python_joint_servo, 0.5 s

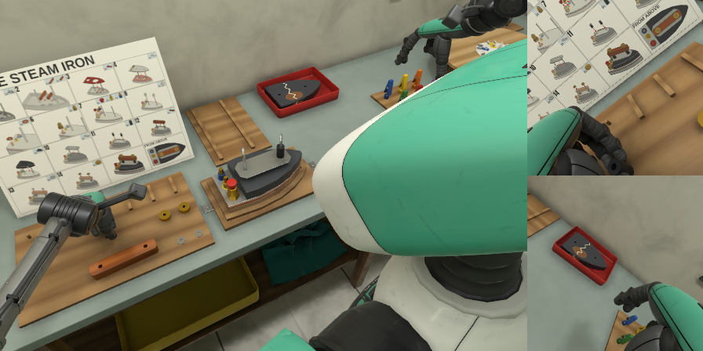R joints 99 112 -56 130 91 -80 32, 381 -419 242, 1 0 -100, 98 -20 1, 96, tips 15 -12 123, 24 106 124, 6 106 125, -10 40 66, -21 40 59. L joints 109 62 -106 102 67 -48 39, 599 246 34, 0 0 -100, -98 20 0, 11, tips 15 -33 124, 21 -59 126, 4 -59 125, -13 -53 122, -28 -55 110. Torso joints 172. Base. Camera 73 240 655, 53 -40 -75, -63 -78 -2
right.servo_j([1.728, 1.956, -0.983, 2.268, 1.592, -1.402, 0.557])
right.gripper.move(0.096)
right.move_thumb(0.015, -0.012, 0.123)
right.move_index(0.024, 0.106, 0.124)
right.move_middle(0.006, 0.106, 0.125)
right.move_ring(-0.010, 0.040, 0.066)
right.move_little(-0.021, 0.040, 0.059)
left.servo_j([1.896, 1.082, -1.851, 1.789, 1.178, -0.837, 0.686])
left.gripper.move(0.011)
left.move_thumb(0.015, -0.033, 0.124)
left.move_index(0.021, -0.059, 0.126)
left.move_middle(0.004, -0.059, 0.125)
left.move_ring(-0.013, -0.053, 0.122)
left.move_little(-0.028, -0.055, 0.110)
torso.move(0.172)
base.move(0.000, 0.000, 0.000)

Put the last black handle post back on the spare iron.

right.servo_j([1.726, 1.957, -0.986, 2.268, 1.591, -1.399, 0.557])
right.move_thumb(0.015, -0.013, 0.123)
right.move_middle(0.006, 0.107, 0.125)
left.servo_j([2.000, 1.082, -1.835, 1.816, 1.264, -0.931, 0.662])
left.gripper.move(0.000)
left.move_thumb(0.016, -0.041, 0.122)
left.move_index(0.021, -0.054, 0.124)
left.move_middle(0.004, -0.055, 0.124)
